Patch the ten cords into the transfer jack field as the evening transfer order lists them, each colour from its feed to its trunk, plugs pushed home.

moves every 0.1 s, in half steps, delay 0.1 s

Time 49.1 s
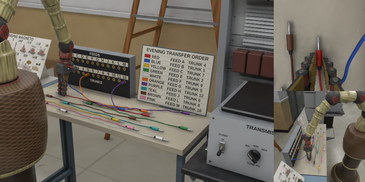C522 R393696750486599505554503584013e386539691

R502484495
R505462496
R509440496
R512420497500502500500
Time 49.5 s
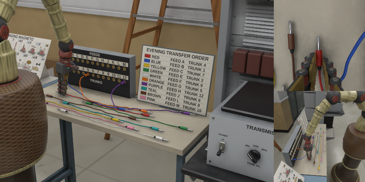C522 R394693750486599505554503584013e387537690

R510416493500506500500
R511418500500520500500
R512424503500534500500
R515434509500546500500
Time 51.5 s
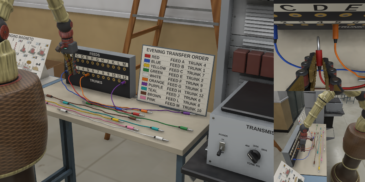C522 R408669761508599512585500448013e384521685

R508516509
hold
hold
hold
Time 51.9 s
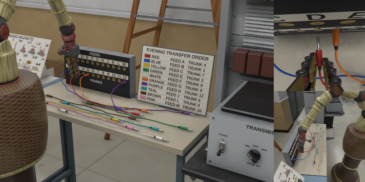C522 R410673764508599512584500446013e385526688

R501496497
hold
R502498499
hold
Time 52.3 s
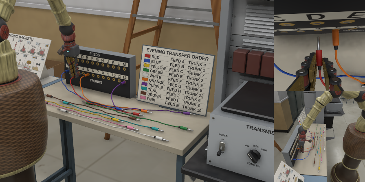C522 R410673763508599512584500446013e385526688

hold
hold
R503496501
R504496505500502500500
R508496509
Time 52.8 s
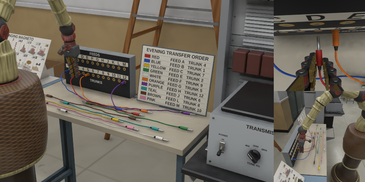C522 R410673764508599512584500446013e385526688

R512496512
R514496518
R515494520
R516494521
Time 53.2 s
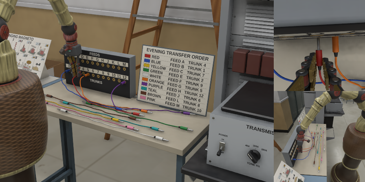C522 R412673767508599512584500445013e386528689

R516492521
R518492527504500498500
R518490527
R519488529
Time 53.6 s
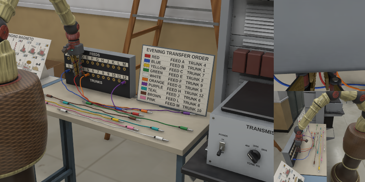C522 R414673770507599510584499446013e388531691

R516488521
R509490511
R506490508505502498500
R503492501504502498500
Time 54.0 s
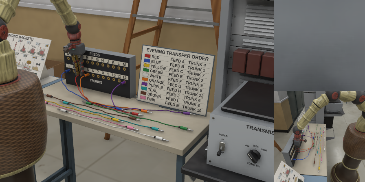C522 R416673772507599510584500446013e389533692

R498494496
R498494495
Re503500512
hold
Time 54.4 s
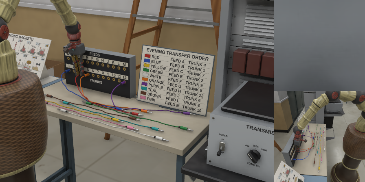C522 R416673772507599511584500445013e388532691

hold
hold
R500494496500500500510
hold
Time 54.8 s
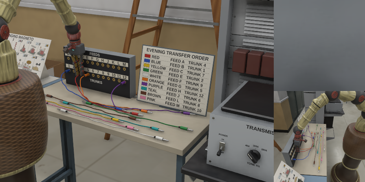C522 R416673772508599511584500445013e388531692

hold
hold
hold
hold
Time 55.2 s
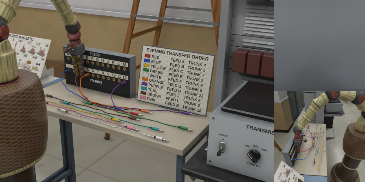C522 R416673772507599511584500445020e388531691

hold
hold
R498490495
R495478489
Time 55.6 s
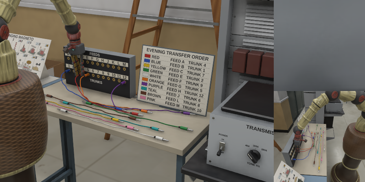C522 R416673772508599511584500445023e388531692

R497466477500494500500
R500458461500484500500
R507464447500472500500
R517478438501456502500
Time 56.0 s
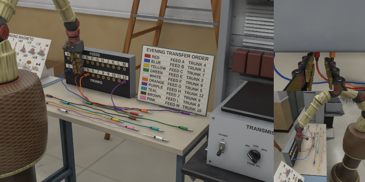C522 R415667767507599512587500452023e388525688

R520492432501446502500
R524496435500442500500
R522498436500440500500
R522498436500438500500
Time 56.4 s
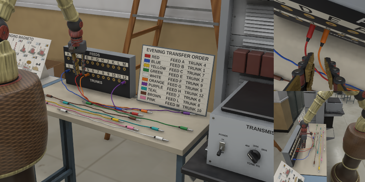C522 R419666754502599514599500487023e392518681

R521496434500438500500
R521496434500440500500
R521496434500440500500
R521498434500440500500
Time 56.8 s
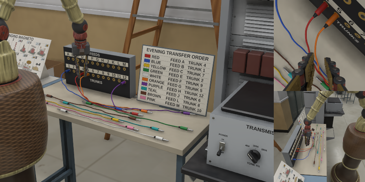C522 R423666741496599514596499529023e397514675

R522496436500438500500
R522498436498438501500
R522496436498440501500
R521498434500444500500
